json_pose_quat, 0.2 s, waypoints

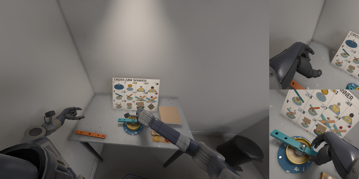R 485 49 97, 0 12 -99, 99 10 1, 28, tips 15 26 124, 24 68 125, 6 69 125, -10 42 64, -22 39 58. L 410 432 192, 58 -57 -59, -70 -71 0, 41, tips 15 -8 125, 15 -85 126, 6 -43 74, -10 -41 66, -21 -39 60. Base. Camera 117 15 710, 75 12 -65, 16 -99 0
{"right": {"position": [0.485, 0.049, 0.097], "rotation": [0.042, -0.667, -0.742, -0.046], "gripper": 0.028, "thumb": [0.015, 0.026, 0.124], "index": [0.024, 0.068, 0.125], "middle": [0.006, 0.069, 0.125], "ring": [-0.010, 0.042, 0.064], "little": [-0.022, 0.039, 0.058]}, "left": {"position": [0.410, 0.432, 0.192], "rotation": [0.172, 0.824, -0.338, 0.421], "gripper": 0.041, "thumb": [0.015, -0.008, 0.125], "index": [0.015, -0.085, 0.126], "middle": [0.006, -0.043, 0.074], "ring": [-0.010, -0.041, 0.066], "little": [-0.021, -0.039, 0.060]}, "base": [0.000, 0.000, 0.000]}

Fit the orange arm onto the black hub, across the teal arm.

{"right": {"position": [0.471, 0.079, 0.121], "rotation": [0.042, -0.667, -0.742, -0.045], "ring": [-0.010, 0.041, 0.065], "little": [-0.021, 0.039, 0.059]}, "left": {"rotation": [0.172, 0.824, -0.338, 0.422], "thumb": [0.015, -0.009, 0.125], "ring": [-0.010, -0.040, 0.066]}, "base": [0.000, -0.001, 0.000]}
